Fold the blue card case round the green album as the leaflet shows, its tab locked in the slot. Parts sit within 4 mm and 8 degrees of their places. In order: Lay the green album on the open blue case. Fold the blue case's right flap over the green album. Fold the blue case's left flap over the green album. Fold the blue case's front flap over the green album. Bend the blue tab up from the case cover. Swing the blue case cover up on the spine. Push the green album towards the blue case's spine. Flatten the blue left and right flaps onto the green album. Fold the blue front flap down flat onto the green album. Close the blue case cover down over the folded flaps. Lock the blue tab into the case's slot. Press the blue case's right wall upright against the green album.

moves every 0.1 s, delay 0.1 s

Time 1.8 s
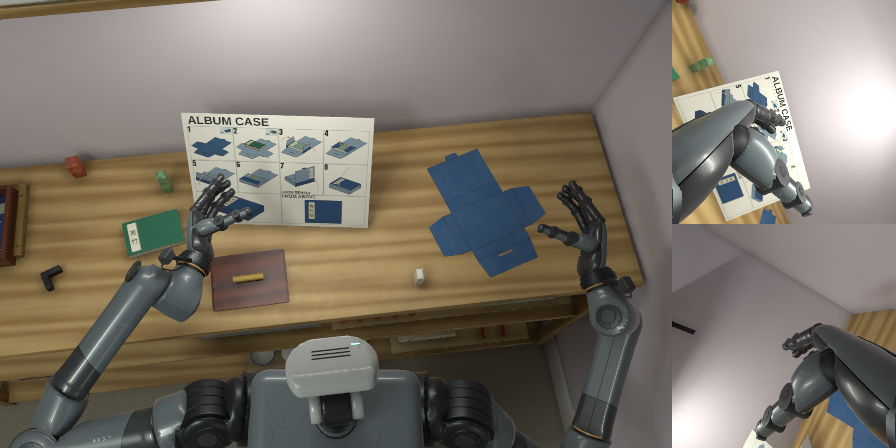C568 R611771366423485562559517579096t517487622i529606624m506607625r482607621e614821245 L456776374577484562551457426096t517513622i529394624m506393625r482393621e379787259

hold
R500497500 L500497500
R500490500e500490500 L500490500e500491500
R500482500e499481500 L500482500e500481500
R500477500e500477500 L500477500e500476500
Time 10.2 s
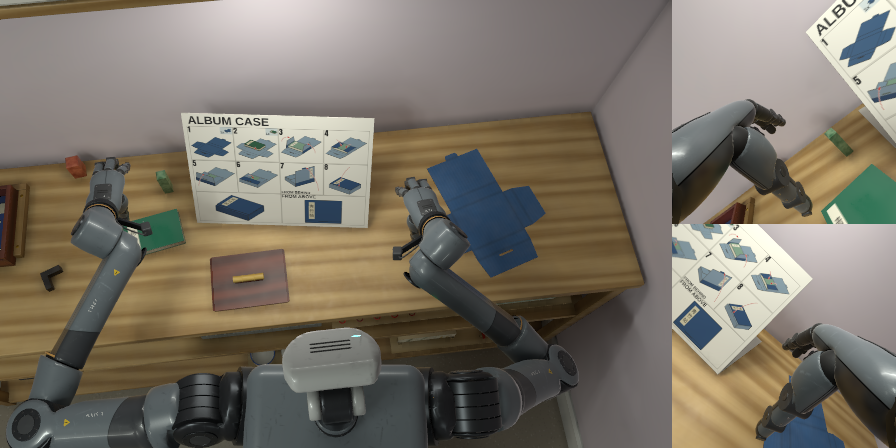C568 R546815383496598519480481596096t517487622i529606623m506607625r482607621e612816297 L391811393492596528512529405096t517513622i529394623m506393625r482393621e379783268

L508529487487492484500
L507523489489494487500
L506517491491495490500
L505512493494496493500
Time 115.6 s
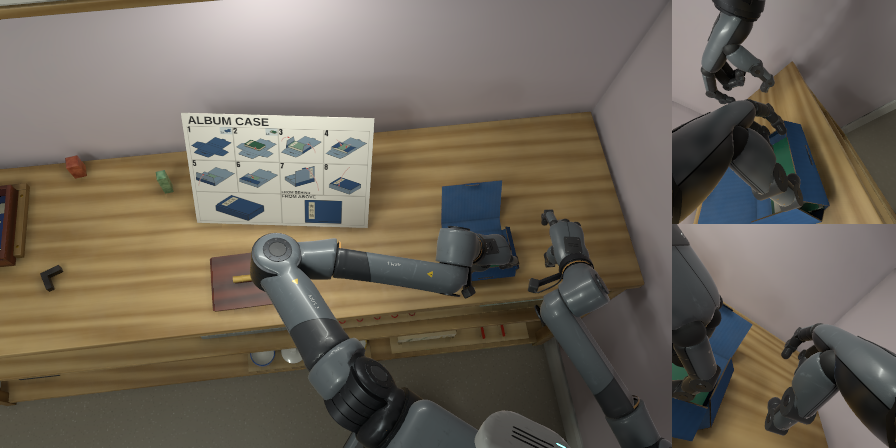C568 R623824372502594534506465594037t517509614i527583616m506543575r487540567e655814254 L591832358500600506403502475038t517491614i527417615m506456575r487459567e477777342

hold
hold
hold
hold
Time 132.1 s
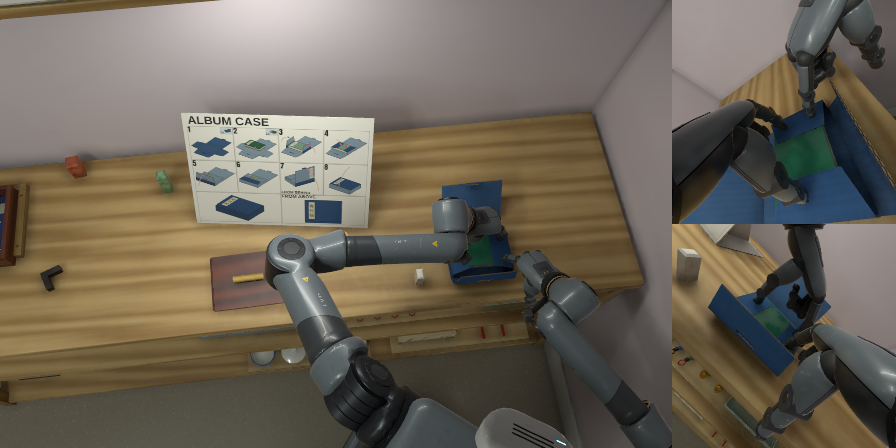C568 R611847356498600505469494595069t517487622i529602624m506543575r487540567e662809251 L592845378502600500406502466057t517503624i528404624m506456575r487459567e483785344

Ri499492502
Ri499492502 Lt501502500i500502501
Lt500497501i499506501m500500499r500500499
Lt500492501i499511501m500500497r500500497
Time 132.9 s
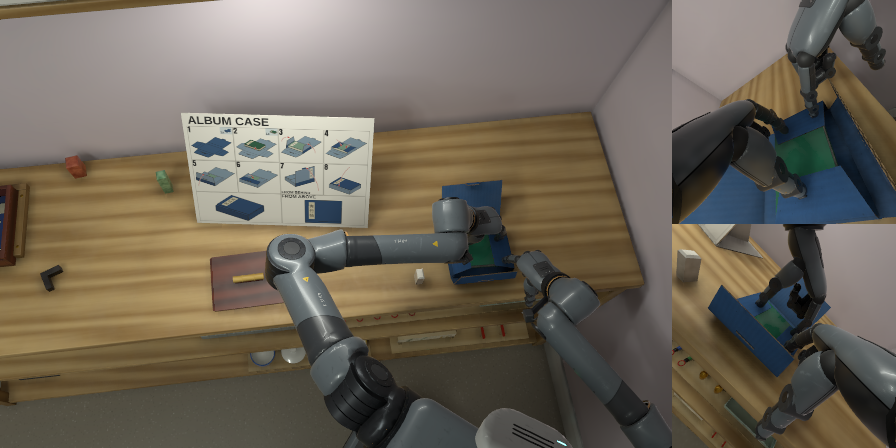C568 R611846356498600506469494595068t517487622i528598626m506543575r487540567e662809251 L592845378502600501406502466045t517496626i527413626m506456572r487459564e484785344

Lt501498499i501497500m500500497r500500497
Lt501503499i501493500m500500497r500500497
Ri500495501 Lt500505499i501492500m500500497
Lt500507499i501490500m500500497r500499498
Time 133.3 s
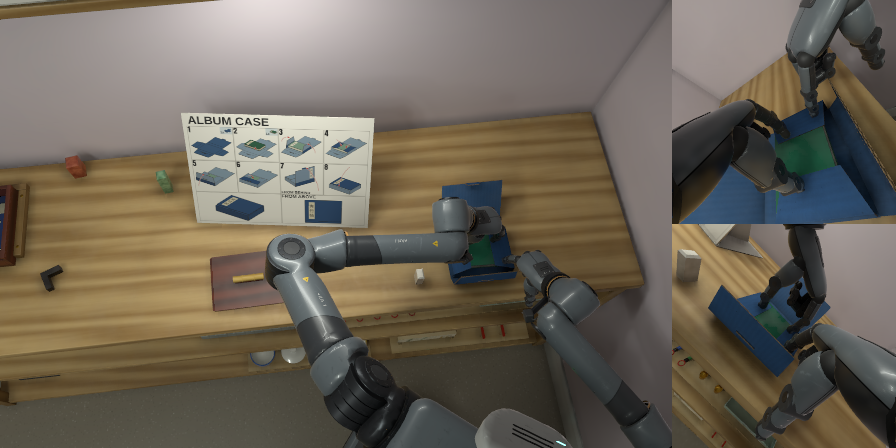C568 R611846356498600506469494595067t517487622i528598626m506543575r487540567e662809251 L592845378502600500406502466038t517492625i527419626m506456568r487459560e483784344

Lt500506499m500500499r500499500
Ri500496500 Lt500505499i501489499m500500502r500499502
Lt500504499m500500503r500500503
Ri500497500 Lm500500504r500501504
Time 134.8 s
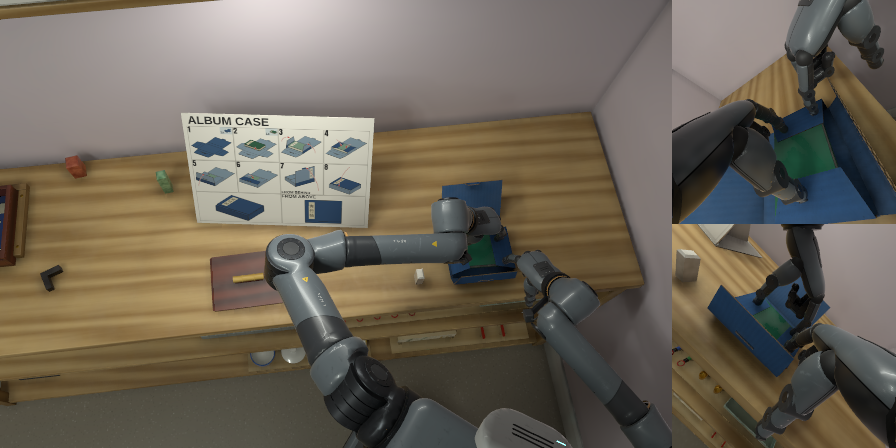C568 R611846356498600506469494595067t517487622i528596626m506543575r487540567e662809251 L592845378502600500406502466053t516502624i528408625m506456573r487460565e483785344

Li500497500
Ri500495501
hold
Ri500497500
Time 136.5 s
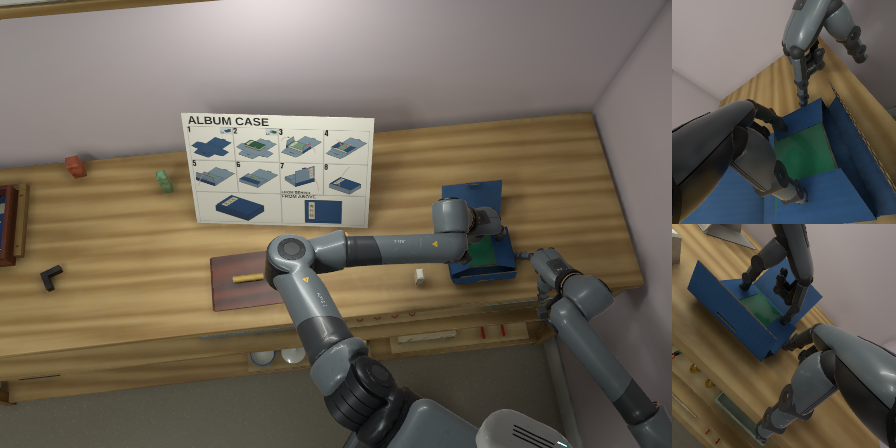C568 R619848358498600506469493595071t517487622i529605624m506543575r487540567e663808250 L592845378502600501406502466055t516502624i528407625m506456573r487460565e483785344

hold
R493506499
Ri500502499
hold
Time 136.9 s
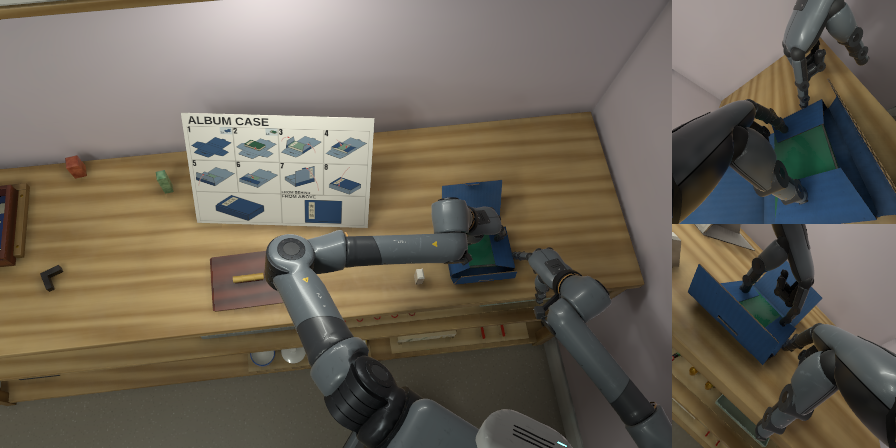C568 R618848358498600507470493595070t517487622i529604624m506543575r487540567e663808250 L592845378502600501406502466054t516502624i528409625m506456573r487460565e483784344

hold
hold
Ri500503499
R497506500
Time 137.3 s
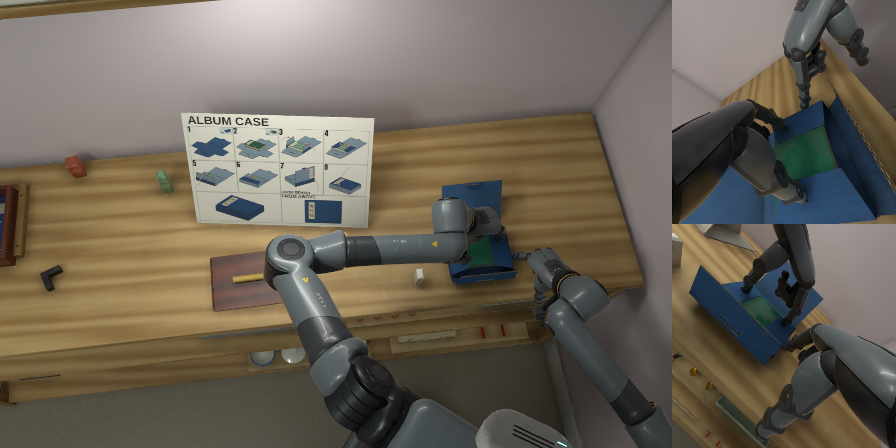C568 R618848358498600507470493595070t517487622i529604624m506543575r487540567e663808250 L592845378502600501406502466053t516502624i528409625m506456573r487460565e483784344

hold
Ri500503499
hold
R498506500 L500506500
R497506500 L500506500500500499500
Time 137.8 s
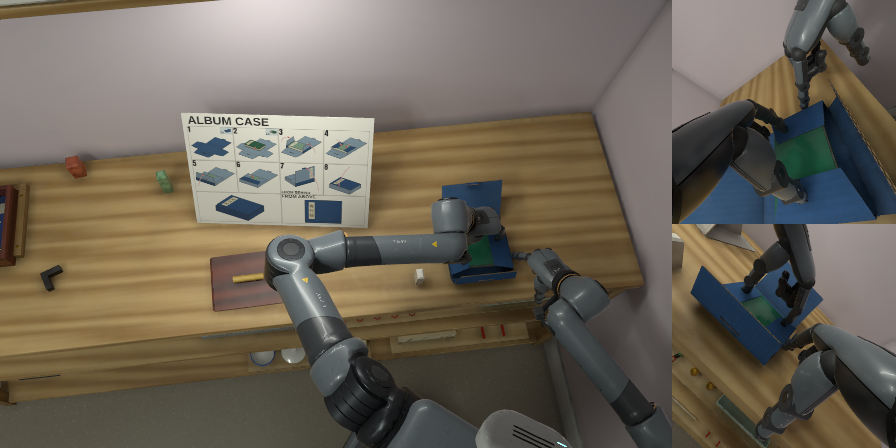C568 R618848358498600507469493595071t517487622i529605624m506543575r487540567e663808250 L592845378502600501406502466053t516502624i528409625m506456573r487460565e483784344

L499505501501500497500
R497505501 L498504501502500496500
R498504501 L498505501502500495500t501499500
hold
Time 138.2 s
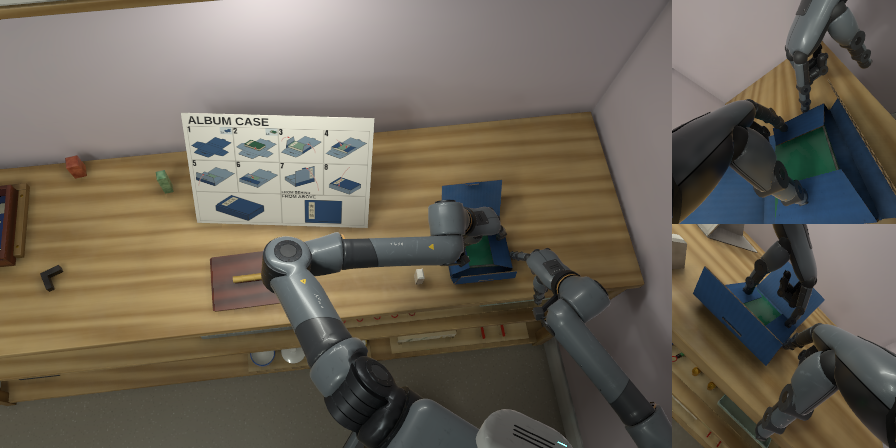C568 R617848358498600507469493595072t517487622i529607623m506543575r487540567e663808250 L592845378506600503406507466056t516504624i528406625m506456573r487460565e482785343

Ri500499500 L499507501500500499500
R499504501 L499507501499500501500i500499500m500500502r500500501
R501503501e502495503 L499508500499500501500
R506500501500500500500 Li500499500m500500501r500500501
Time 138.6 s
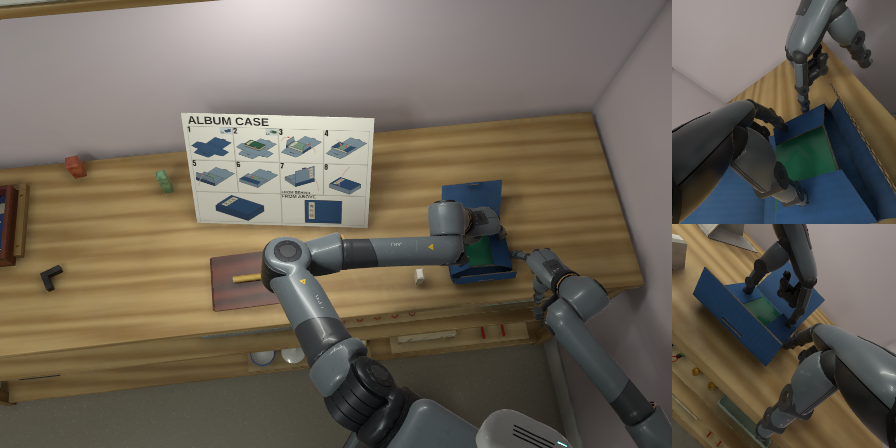C568 R617848358498600507469493595072t517487622i529607623m506543575r487540567e663808250 L592845378506600502406506466057t516504623i528405625m506456574r487460566e482785343

R513496502503501501500i500498501 L499507501500500500500i500499500
R512490502506504501500 Lt501497501
R505486502509507502500 L499506500t501497501
R499485501511509503500
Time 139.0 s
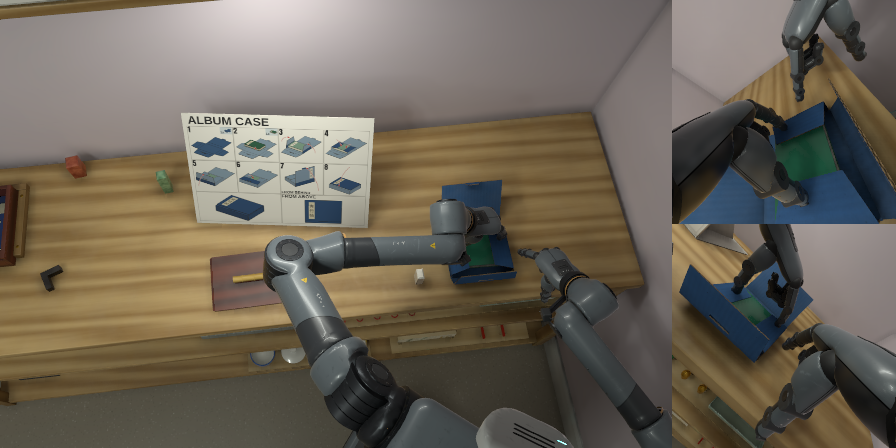C568 R621845359497599513473486595071t517487622i529606624m506543575r487540567e665807248 L592845378504600502406505466059t516505623i528404625m506456575r487460566e482785343

R497485501511509503500 Lt502496501i500501500
R496486502511510502500
R494487502512512501500
R493488501513512500500 Lt502495500i500501500
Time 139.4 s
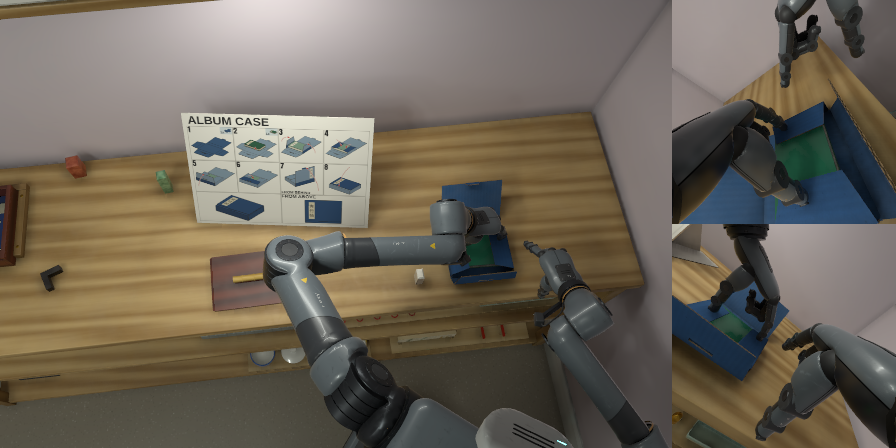C568 R620838360496595530488469594071t517487622i529605624m506543575r487540567e662814242 L592845378504600502406505466058t516505624i528404625m506456575r487460566e482785343

R493488501513512500500
R492490501512513500500
R490493501511513499500 Lt502495501
R488495501511513499500
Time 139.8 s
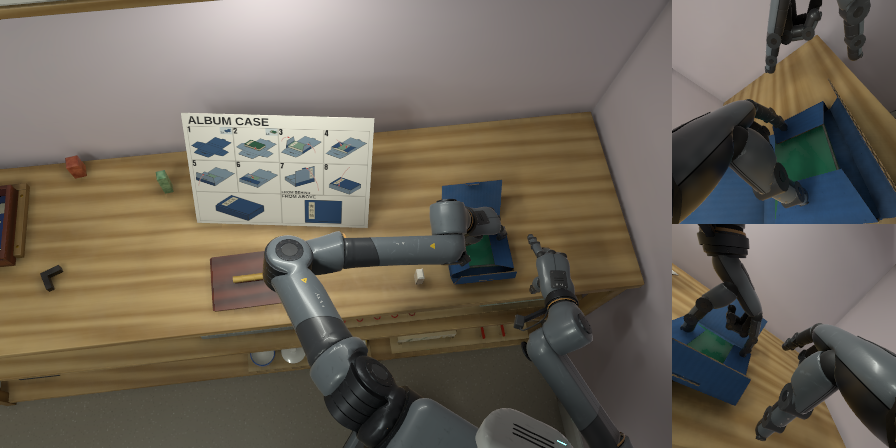C568 R617832360503588547506452588071t517487622i529605624m506543575r487540567e652825237 L592845378504600502406505466058t517504623i528404625m506456575r487460566e482785343

R487496502511512499500 Lt502494502
R488497502510512498500 Li500502501
R489499501508512497500
R488500501507512497500
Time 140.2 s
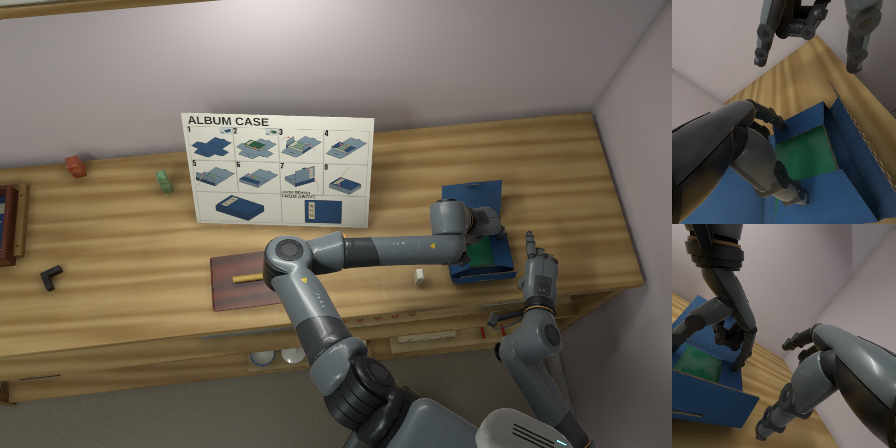C568 R613830361515580558520440577071t517487622i529605624m506543575r487540567e638833236 L592845378504600502406505466057t517504624i528404625m506456575r487460566e482785343

R489500502506511498500e480506506
R492500502505508499500 Lt502494501i500501500
hold
hold
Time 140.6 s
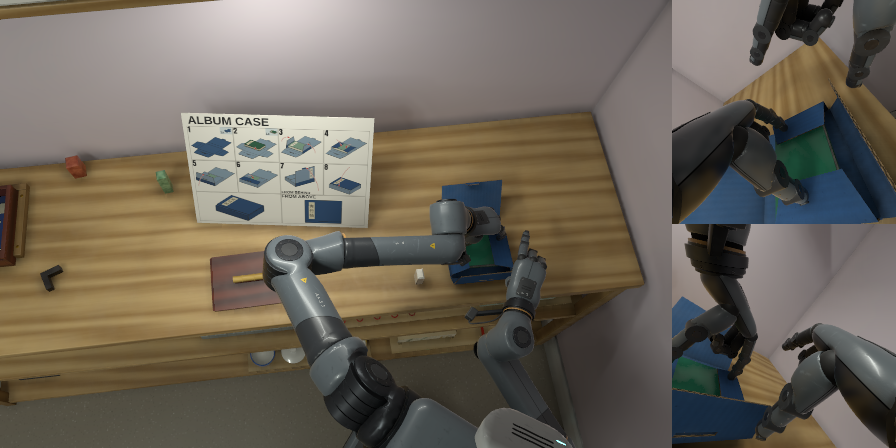C568 R609830361525574562529433569071t517487622i529605624m506543575r487540567e629836238 L592845378504600502406505466057t517504624i528405625m506456575r487460566e482785343

hold
R500501501
R500502502500501499500 Lt502493500
R501504506502504499500e500498506 L499506500499499500500i500500499
R502505510503506498500e502496512 L499506500499499501500
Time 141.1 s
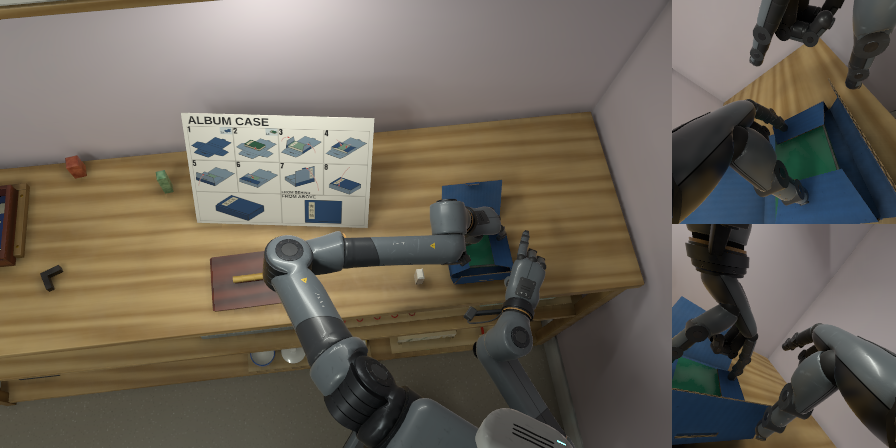C568 R609830362526574562529433568071t517487622i529605624m506543575r487540567e629836238 L592845378504600502406505466057t517504624i528405625m506456575r487460566e482785343

R502502513504507498500e503494518
R501498514505508498500e503492522 L500505500500500500500
R500498513505509497500e502491524 Lt502495501
R500500513505509497500e496493521 Le499498500
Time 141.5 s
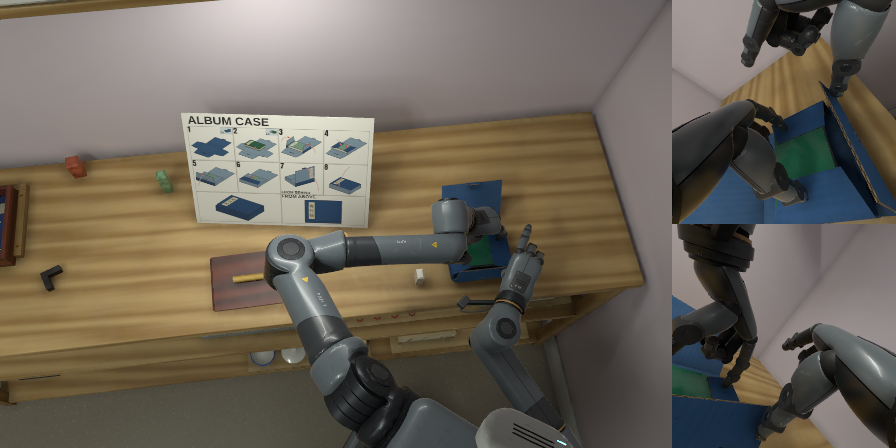C568 R610830367535569563534428561071t517487622i529605624m506543575r487540567e630833246 L592845378502600501406502465055t517501623i528404624m506456575r487460566e483785344

R500503512504508497500 Lt501497502i500500501
R500504510504507497500
R500506508503506498500 Lt501497501
R500507506502504498500t500501500 Lt501498500i500501500
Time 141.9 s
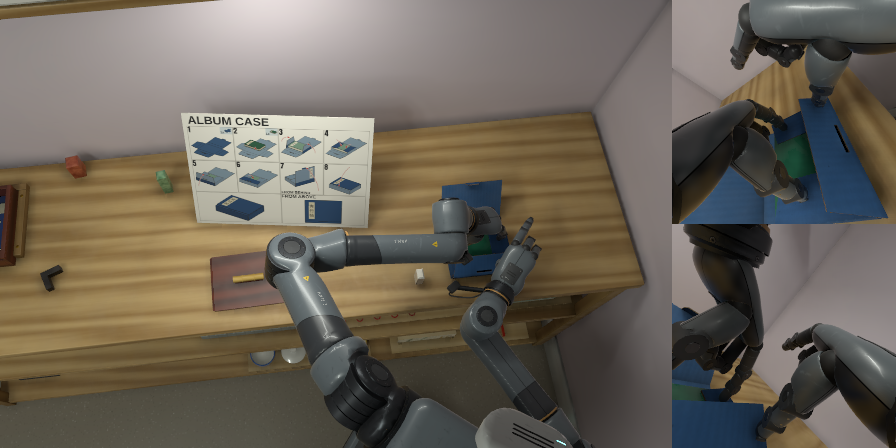C568 R610831371546563562537423551071t517486622i529605624m506543575r487540567e627831253 L592845378502600501406502465055t517501624i528404625m506456575r487460566e483784344

R500507503501502499500
R501506501 Lt501499500
R501506501 Li500502500
R501507501t500499500 Lt501499500
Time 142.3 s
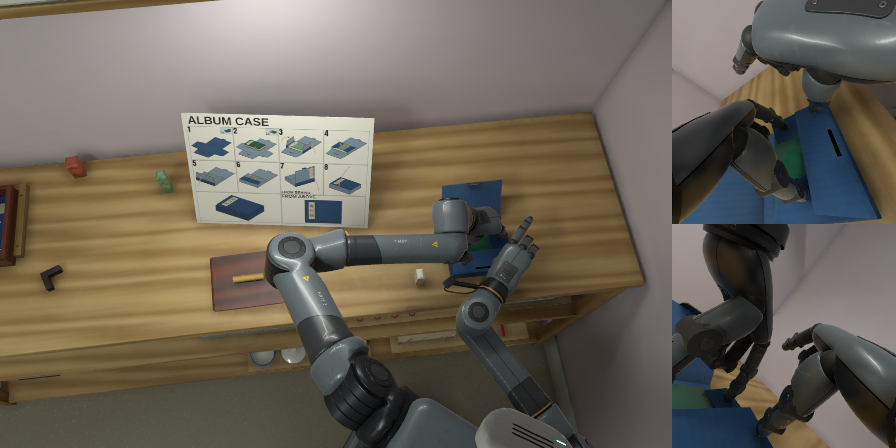C568 R610833373549562561539421548070t517488622i529605624m506543575r487540567e625831255 L592845378502600501406502465055t517501624i528404625m506456575r487460566e483784344

R501507501 Lt501500500i500502501
R501506501
R501506501t500497499
Li500501500
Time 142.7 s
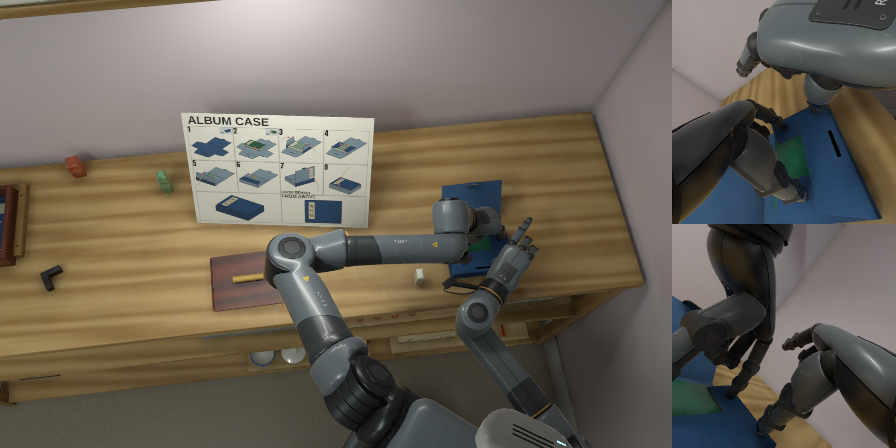C568 R610834373549562562539421548068t517490623i529605624m506543575r487540567e624831255 L592845378502600501406502465055t517501624i528405625m506456575r487460566e483784344

Rt500495498 Lt501501500
Rt500494498
Rt500493497 Lt501501500
Rt500492497 Li500500499
Rt500491497 Lt501502500i500499500
hold
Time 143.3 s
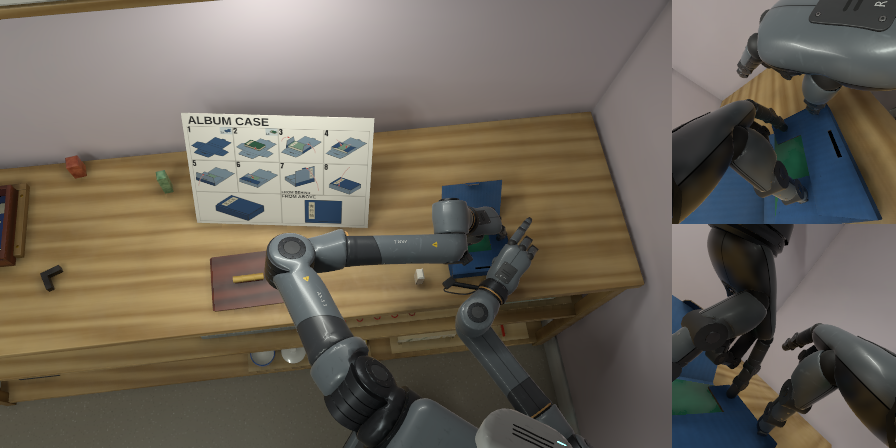C568 R610834373549562562539421548067t517491623i529605624m506543575r487540567e624831255 L592845378502600501406502465055t517502624i528405625m506456575r487460566e483784344

Rt500490496
Rt500490496
Rt500489496 Li500501500
hold
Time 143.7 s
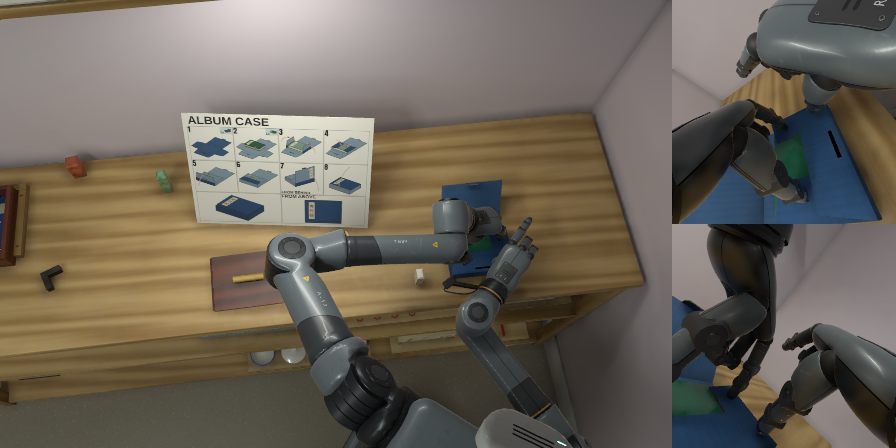C568 R610834373549562562539421548068t517490623i529605624m506543575r487540567e624831255 L593845378502600501406502465056t517502624i528404625m506456575r487460566e483784344

Rt500488496 Lt501502500
Lt501502499
Rt500488495 Li500501500
hold
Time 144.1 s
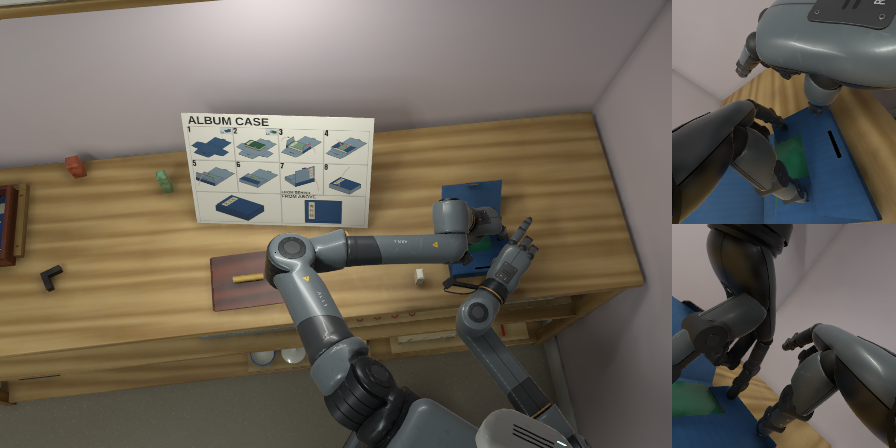C568 R610834373549562562539421548069t517489622i529605624m506543575r487540567e624831255 L593845378502600501406502465056t517503624i528404625m506456575r487460566e483784344

Rt500488495 Lt501502500
Rt500487495 Lt501502500i500501500
hold
Rt500486494
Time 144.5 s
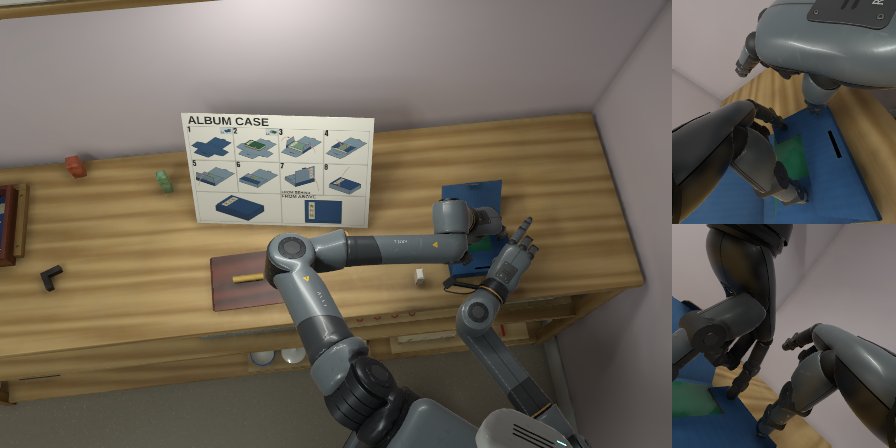C568 R610834373549562562539421548069t517489622i529605624m506543575r487540567e624831255 L593845378502600501406502465056t517503623i528404625m506456575r487460566e483784344

Lt501500500i500503500
R501506500500501499500 L497498502498498501500t500494499i499508498
R501506498501503499500t500486494 L495489505495496502500t500489494i499513490
R500506497501504498500 L492482510495494501500t500487489i499514486
